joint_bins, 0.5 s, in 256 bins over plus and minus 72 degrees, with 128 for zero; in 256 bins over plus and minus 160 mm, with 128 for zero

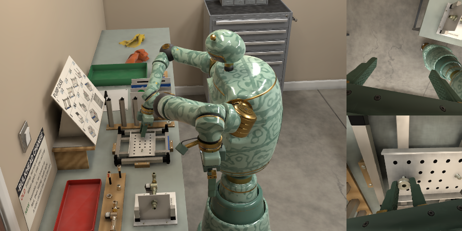R joints 101 45 -116 118 -135 71 -130, 461 -183 55, 26 7 -96, -21 98 1, 24. L joints 121 11 63 99 13 135 10, 228 579 386, 0 0 -100, 0 -100 0, 110. Torso joints 313. Base. Camera 361 1513 1187, -3 -85 -52, -100 5 -3

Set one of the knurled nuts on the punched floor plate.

127 127 128 127 127 127 129 1 128 128 128 128 128 128 128 255 128 128 128 128
